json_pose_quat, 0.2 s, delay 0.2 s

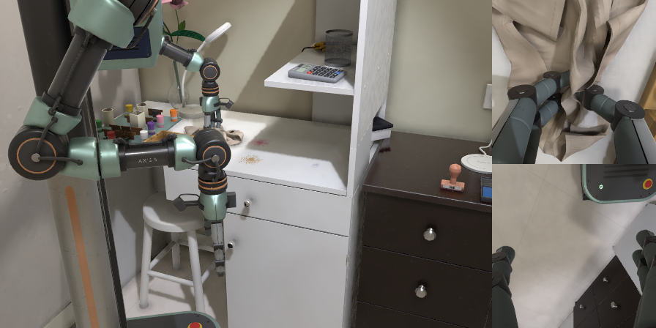R 203 -261 816, 0 0 -100, 0 100 0, 126, tips 0 -75 146, 12 74 147, -12 74 147. L 268 523 768, 0 0 -100, -53 -85 0, 0, tips 0 7 146, 12 -4 147, -12 -3 147. Base. Camera 135 -1198 1462, 13 89 -43, 99 -15 -2
{"right": {"position": [0.203, -0.261, 0.816], "rotation": [0.000, 0.000, -1.000, 0.000], "gripper": 0.126, "thumb": [0.000, -0.075, 0.146], "index": [0.012, 0.074, 0.147], "middle": [-0.012, 0.074, 0.147]}, "left": {"position": [0.268, 0.523, 0.768], "rotation": [0.002, -0.961, 0.277, 0.000], "gripper": 0.000, "thumb": [0.000, 0.007, 0.146], "index": [0.012, -0.004, 0.147], "middle": [-0.012, -0.003, 0.147]}, "base": [0.000, 0.000, 0.000]}

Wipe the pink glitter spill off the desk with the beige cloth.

{"right": {"position": [0.203, -0.260, 0.816]}, "left": {"position": [0.291, 0.555, 0.765], "rotation": [-0.001, -0.961, 0.276, -0.004], "thumb": [0.000, -0.024, 0.125], "index": [0.012, 0.021, 0.132], "middle": [-0.012, 0.023, 0.132]}}
